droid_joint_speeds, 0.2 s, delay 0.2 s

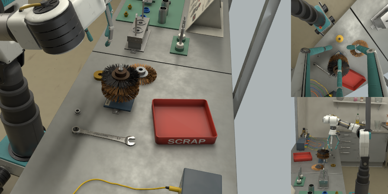R joints 111 10 -82 103 -73 96 -110, 358 109 189, 0 0 -100, 91 41 0, 59, tips 0 -36 199, 31 18 199, -31 18 200. Torso joints 286. Base. Camera 764 -742 767, -19 72 -67, 95 32 7

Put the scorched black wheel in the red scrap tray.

[-0.09, 0.31, -0.05, -0.22, -0.15, 0.07, -0.55, 0.66, 0.000, 0.000, 0.000, 0.000, 0.000, 0.000, 0.000, 0.000, 0.000, 0.000, 0.000, 0.000, 0.00]
